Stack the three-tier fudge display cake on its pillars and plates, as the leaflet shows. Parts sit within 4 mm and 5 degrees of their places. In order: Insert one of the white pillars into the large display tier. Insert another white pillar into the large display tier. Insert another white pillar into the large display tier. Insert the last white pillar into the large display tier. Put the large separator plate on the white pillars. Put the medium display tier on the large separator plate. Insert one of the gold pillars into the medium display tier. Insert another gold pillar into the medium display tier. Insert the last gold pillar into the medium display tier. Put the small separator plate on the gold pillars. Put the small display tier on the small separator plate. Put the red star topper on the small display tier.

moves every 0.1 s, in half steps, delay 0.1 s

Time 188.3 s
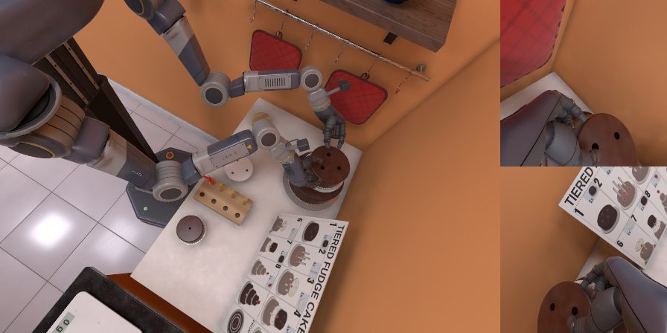C566 R573663320587542527504548412032t515512624i516574625m506543574r490540566l479539559e460656305 L591662345506550413413459471032t515488625i516426625m506457574r490460566l479461559e488648384

Ri499506500 Li499493500
hold
Ri500502500
R497498498 L496498499
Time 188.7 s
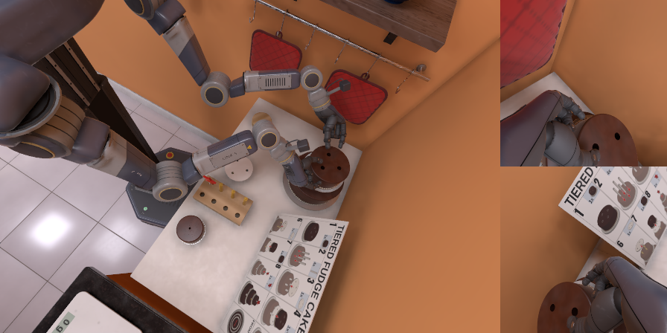C566 R573663319587542527504548413035t515512624i515581625m506543574r490540566l479539559e460656305 L591662345506550413413459471035t515488625i515419625m506457574r490460566l479461559e488648384

hold
hold
hold
R494472498 L499474502
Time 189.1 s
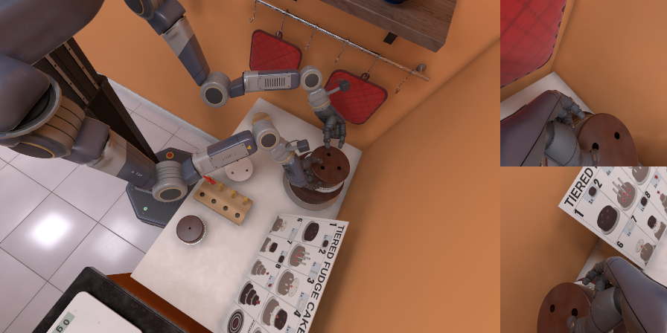C566 R573663319587542527504548413036t515511624i515582625m506543574r490540566l479539559e460656305 L591662345506550413413459471035t515488625i515418625m506457574r490460566l479461559e488648384

R485450493499500502500t500505500i500496500 L497452508501500498500
R453460492492500504500t500512500i500488500 L477454523506496489500
R419490493485500506500t500512500i500488500 L455474536510492477500
R400514496484500508500t500511500i500489500 L440492542512492471500
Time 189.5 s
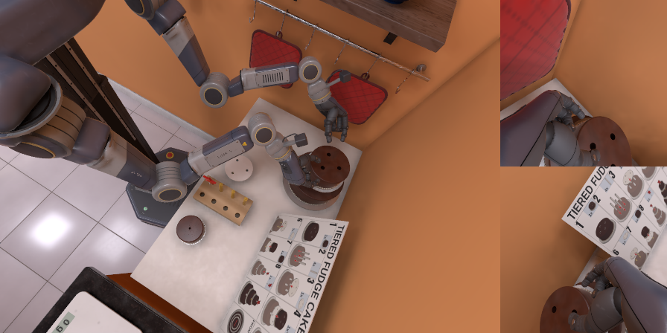C566 R566656318586545525503545411025t515519624i515574625m506543574r490540566l479539559e459656305 L588655349510552415412465468035t515488625i515418625m506457574r490460566l479461559e488649384

R396526498483498509500t500501500i500498500 L434506543513492470500
R396534498481498508500t500505499i500494499m500500498r500500499l500500499 L434514543513490470500
R397536496481500508500t499500500i499500500m500500501r500500501l500500501 L441516540512492471500
R397536496480500510500t500504499i500496499m500501500r499500500l500500499 L454510530510494477500
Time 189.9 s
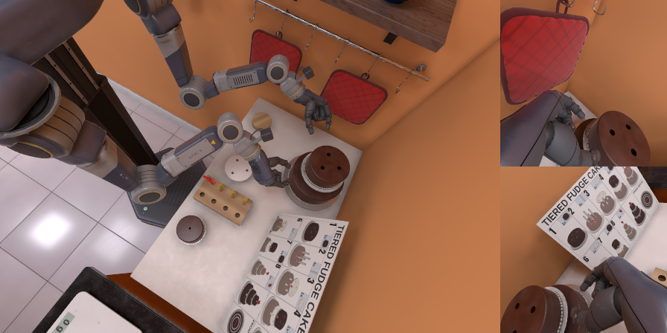C566 R544662317583553520502533406014t515526624i515567625m506543573r491540565l479539559e443664305 L575656358529556422409489459035t515488625i515418625m506457574r490460566l479461559e469661390

R396536498480498510500t500501500i500500501m500500501l500500501 L468506521507496485500
R396536498483498509500t500502500i500498500 L483504509503498492500
R396536498483498509500t501506499i501493499m500500498r500500498l500500499
R397536499480498510500t500501500i500498499m500500501r501500500l501500500
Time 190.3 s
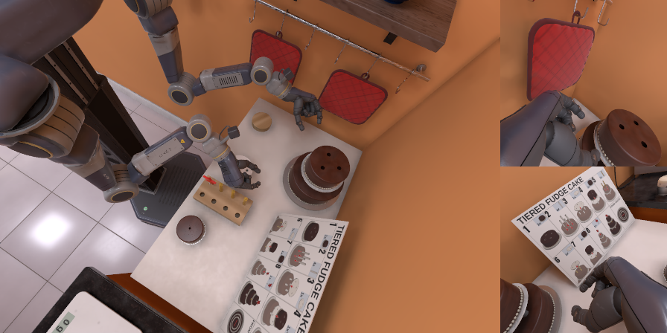C566 R524669316579560514501521402012t515527624i515567625m506543574r490540566l479539560e421668306 L570658362536556425410500457035t515488625i515418625m506457574r490460566l479461559e458666397

R398534497480500510500t500499500i500502500m500500501r500500501
R398534497481500508500t499497501i499504501l500500501 L499498502
R404532499484498508500e399470500
R426524498488498506500e424472500
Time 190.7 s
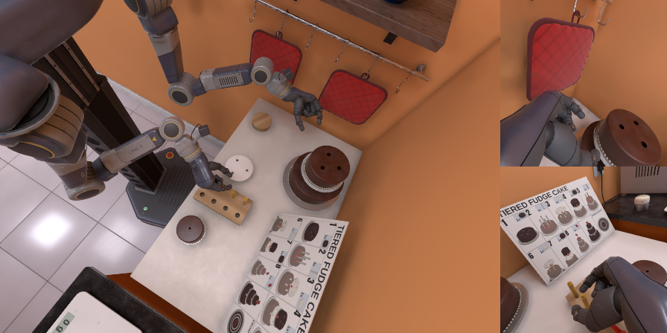C566 R499677315574567504501505400012t515528624i515566625m506543574r490540566l479539560e397665307 L570658362536556425410500457035t515488625i515418625m506457574r490460566l479461559e458666397

R450516499492500504500e454480497
R476510499495500504500e480490497
hold
hold
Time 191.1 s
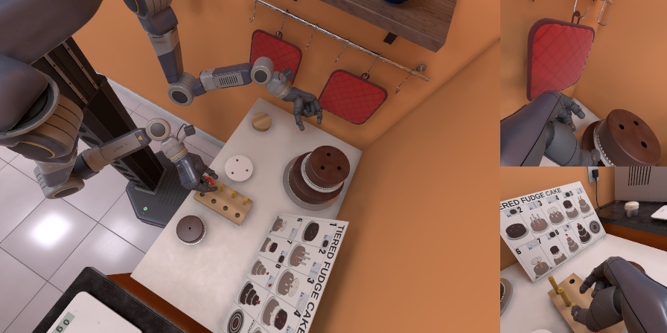C566 R490680314572570501502500400012t515527624i515566625m506543574r490540566l478539560e385661306 L570658362536556425410500457035t515488625i515418625m506457574r490460566l479461559e458666397

hold
R506518502
R513538503t500505500i500496500
R516540502t500506500i500495500
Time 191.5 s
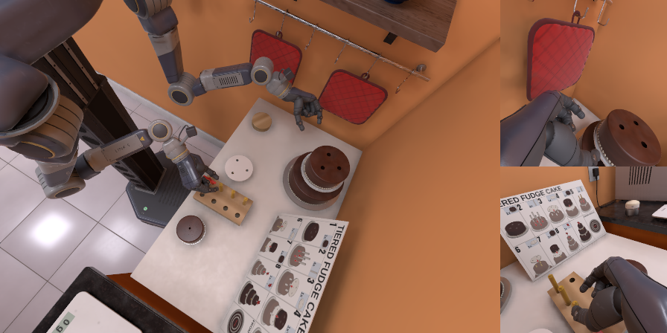C566 R491683315572570501502500400012t515527624i515566625m506543574r490540566l478539560e386661306 L570658362536556425410500457035t515488625i515418625m506457574r490460566l479461559e458666397

R513532503t500506500i500495500
R507518501t500505500i500495500
Rt500504500i501495500
R497500500t500504500i501494500
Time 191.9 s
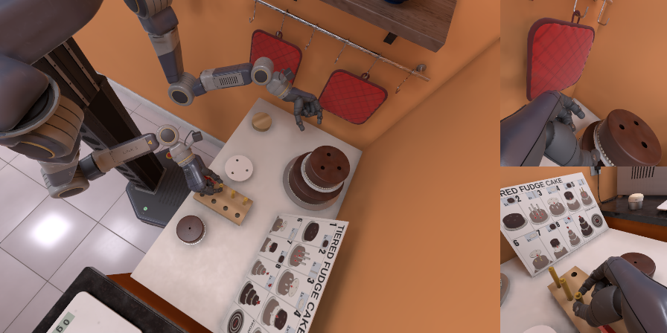C566 R494689315572570501502500400002t515534625i515560626m506543574r490540566l478539560e388662307 L570658362536556425410500457035t515488625i515418625m506457574r490460566l479461559e458666397

Rt500503499i500497499
Rt501507497i501493497m500500498r500500498l501500498
Rt501512496i502490496m500500497r500500497
Rm500500497l501500497
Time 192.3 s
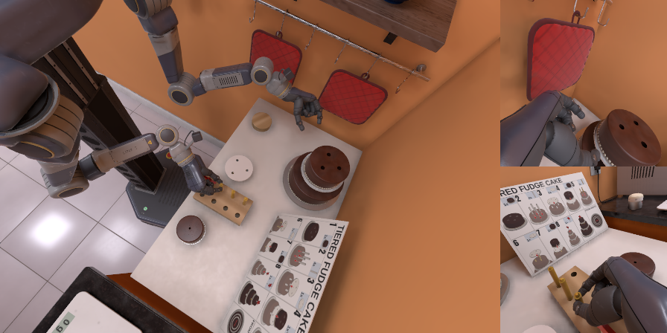C566 R493689315572570501502500400001t515535624i516558625m506544573r490540565l479539559e388662307 L570658362536556425410500457035t515488625i515418625m506457574r490460566l479461559e458666397

Ri502489496m500500497r500500497
R500494500m500500497r500500497l501500497
R500476500m500500497r500500497
R497454500m500500497r500500497l500500498
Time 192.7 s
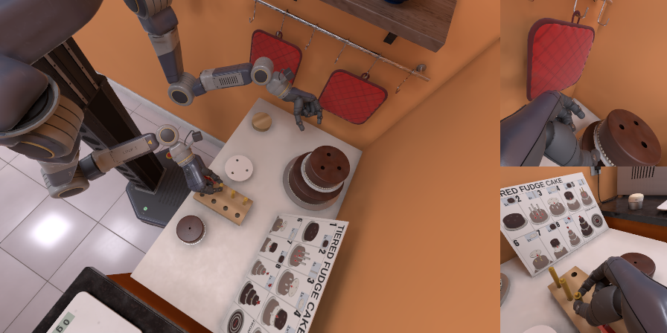C566 R494688315572570501502500400000t515536624i516558625m506544569r490540562l479539556e388662307 L570658362536556425410500457035t515488625i515418625m506457574r490460566l479461559e458666397

R499440502m500500497r500501497l500500498
R506434502
R536436503500496500500t502511496m500500497r500501498l500501498
R566440506500490500500
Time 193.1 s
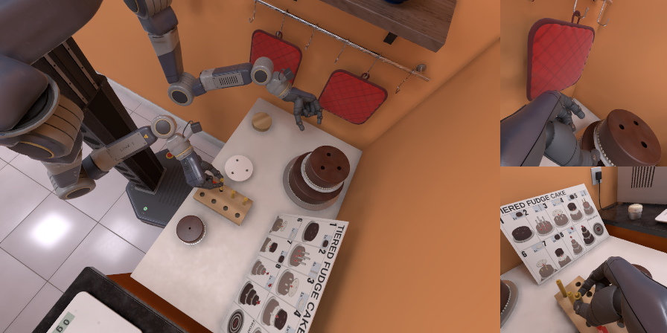C566 R495675315571570502502500400000t515536624i516558625m506544566r490541559l479539553e391663307 L570658362536556425410500457035t515488625i515418625m506457574r490460566l479461559e458666397

R584442506500486500500
R588444507501484498500m500501498r500501498l500501499
R588444507501484498500
R586442506498486499500
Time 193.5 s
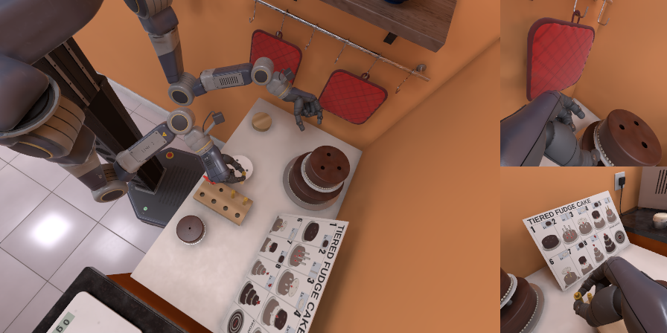C566 R514663317571570510513500401001t515536624i516558625m506544564r490541557l478541552e413668306 L570658362536556425410500457035t515488625i515418625m506457574r490460566l479461559e458666397

R588444507498486499500t502511497i501490497r499502499l500501499
R589448509500484500500
R592452508501484498500
R594456507501484498500
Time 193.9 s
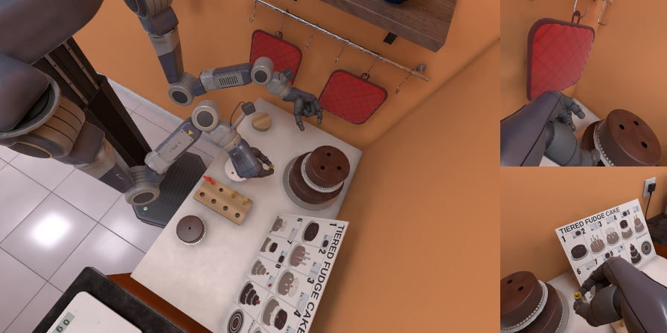C566 R534652319570570517524500403001t515536624i516558626m506545563r490543556l478542551e437666305 L570658362536556425410500457035t515488625i515418625m506457574r490460566l479461559e458666397

R595460508500486500500
R597466509500486500500
R598472510501484498500
R599478509501484498500
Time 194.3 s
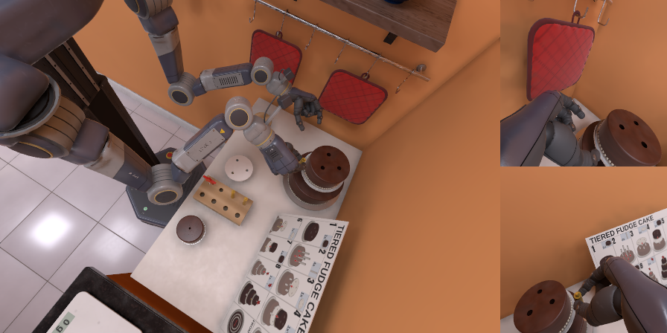C566 R556644321567570525535500406001t515536624i516559626m506545563r489543556l478542551e456658304 L570658362536556425410500457035t515488625i515418625m506457574r490460566l479461559e458666397

R601482510500484500500e565448495
R601484510500484500500e564444496
R599484509500486497500e560442501
R594490509500486497500
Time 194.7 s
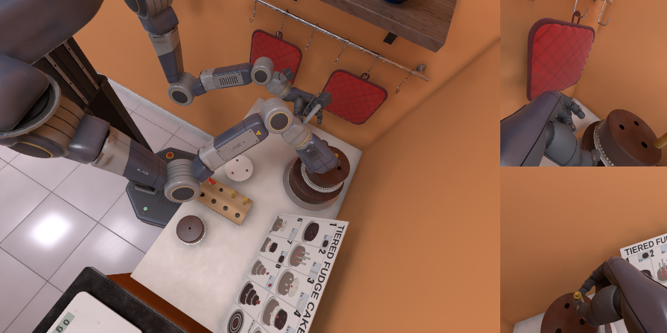C566 R576641323564570532544500410001t515536624i516559626m506545563r489543556l478542551e471647303 L570658362536556425410500457035t515488625i515418625m506457574r490460566l479461559e458666397

R569506508501490498500
R539520505500494500500
R514518501
hold
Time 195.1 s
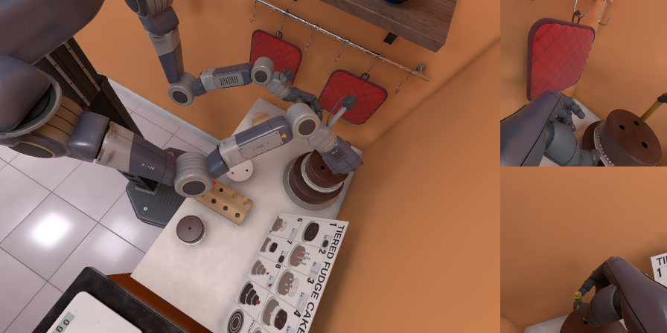C566 R592642325561570536551500414001t515536624i516559626m506545563r489543556l478542551e479638304 L570658362536556425410500457035t515488625i515418625m506457574r490460566l479461559e458666397

R497502500501500498500
hold
hold
hold
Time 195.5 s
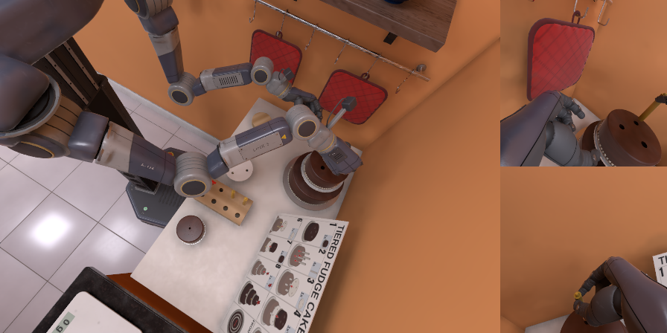C566 R592642325562569537551500414001t515536624i516559626m506545563r489543556l478542551e478638304 L570658362536556425410500457035t515488625i515418625m506457574r490460566l479461559e458666397

hold
R494504501501500498500
R493510502
R494514501501500498500
R497514500
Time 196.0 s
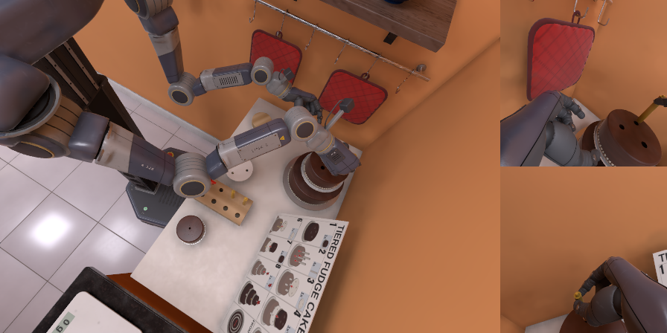C566 R592644325562569537551500414001t515536624i516559626m506545563r489543556l478542551e478639304 L570658362536556425410500457035t515488625i515418625m506457574r490460566l479461559e458666397

R497512500
R497510500
R497506500
hold
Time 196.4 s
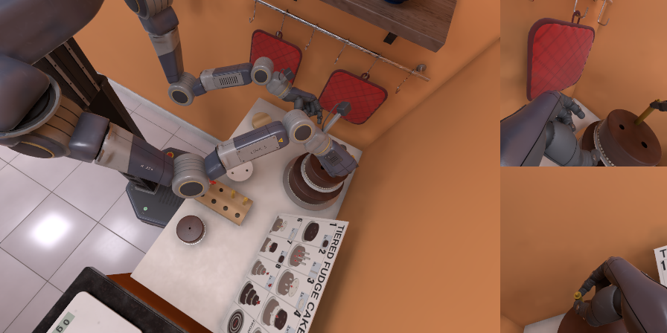C566 R592647325562568538551500414001t515536624i516559626m506545563r489543556l478542551e477640304 L570658362536556425410500457035t515488625i515418625m506457574r490460566l479461559e458666397

R497500500
hold
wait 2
R498516499
R498536499t503510497i502489496
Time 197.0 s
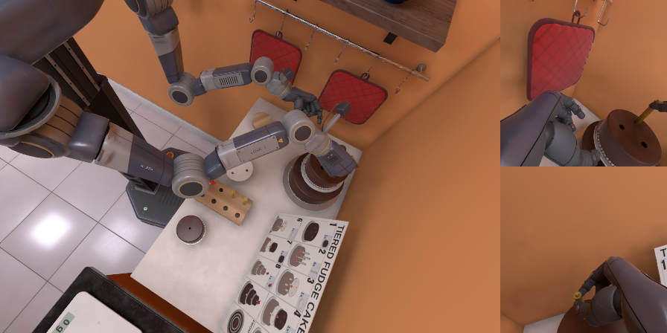C566 R592647325563568538551500414001t515536624i516559626m506545563r489543556l478542551e476641304 L570658362536556425410500457035t515488625i515418625m506457574r490460566l479461559e458666397

R498548499
R497548500t502508498i501492497
R497540500t500503499i500497499
R497528500t499500500i499501500
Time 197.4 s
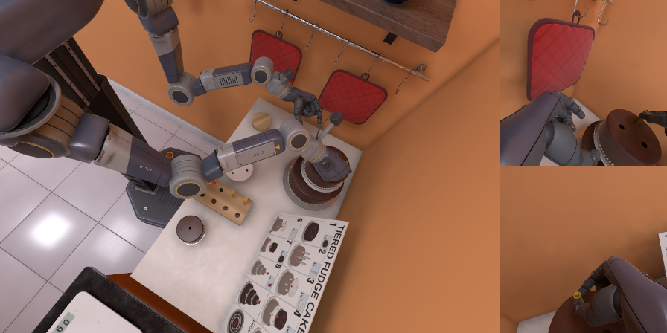C566 R592658325562569538551501414001t516535624i516558625m506545563r489543556l478542551e474643305 L570658362536556425410500457035t515488625i515418625m506457574r490460566l479461559e458666397

R497512500t500498500i500502500
Rt500497500i500503500
Rt500496500i500504500
R498498499t500493500i499507500m500499505r500498504l501498503
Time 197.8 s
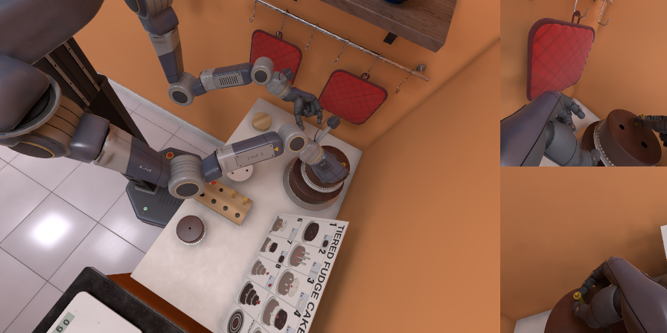C566 R592661325562568538551500414005t515533624i516561625m507545563r489543556l478542551e473644305 L570658362536556425410500457035t515488625i515418625m506457574r490460566l479461559e458666397

Rm500499504r500499504l500499504
Rm500499508r500498507l501498506
Ri500501500r500500504l500499502
R496484499m500501504r500500503l500500502
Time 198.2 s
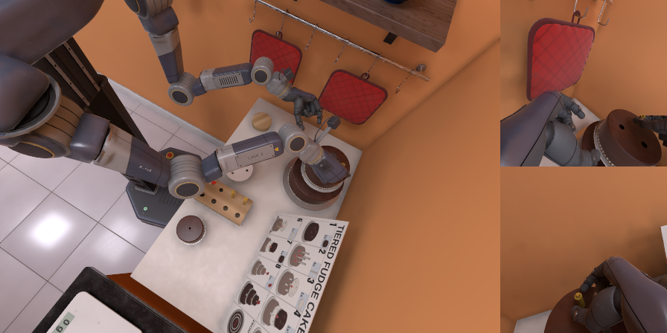C566 R592661325562569538551500414013t515527624i515568625m507543569r490541561l478540556e473644305 L570658362536556425410500457035t515488625i515418625m506457574r490460566l479461559e458666397

R490464497t500501500i500498500m500500502r500500502l500500502
R469456491500502500500m500500502r500500502l501500502
R443462486500504500500i500499500r500500502l501500502
R418478485500506500500m500500502e458540483
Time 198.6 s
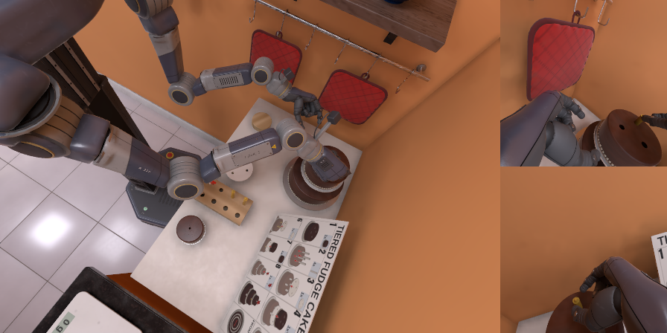C566 R589655324563568537551500414012t515527624i515567626m507543572r490541564l478540558e473645304 L570658362536556425410500457035t515488625i515418625m506457574r490460566l479461559e458666397

R405494489500508500500r500499501l500500501e444546487
R398504494500510500500e435548495
R397506496500510500500r500499501e434544500
R397506496499510502500l501499501
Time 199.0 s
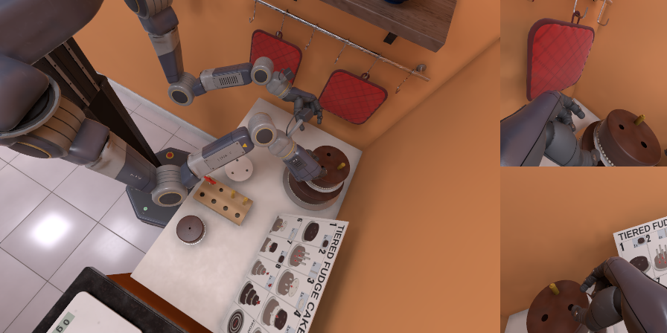C566 R570652322565568534546500411012t515528624i515567626m507543574r490541565l478540559e461655302 L570657362536556425410500457035t515488625i515418625m506457574r490460566l479461559e458666397

R397506496499510502500
R398510494499512502500
R398514492500512500500
R399520490500510500500
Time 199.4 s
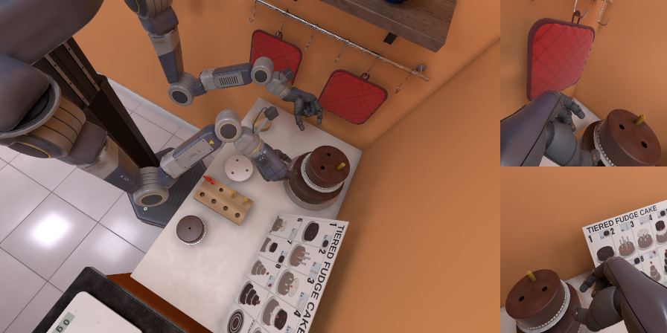C566 R545654320567569527537500407012t515528624i515567626m507543574r490540566l479539560e445663303 L570658362536556425410500457035t515488625i515418625m506457574r490460566l479461559e458666397

R401528487499510502500
R405536485499510502500
R411544481500510500500
R417552476500512500500
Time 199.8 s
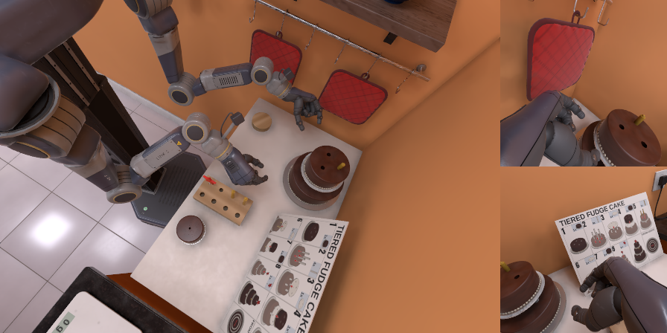C566 R525660317569569522530500405012t515528624i515567626m507543574r490540566l479539560e424668306 L570658362536556425410500457035t515488625i515418625m506457574r490460566l479461559e458666397

R421558472497512500500
R425562472497510500500
R432564473500508500500
R444552477500508500500
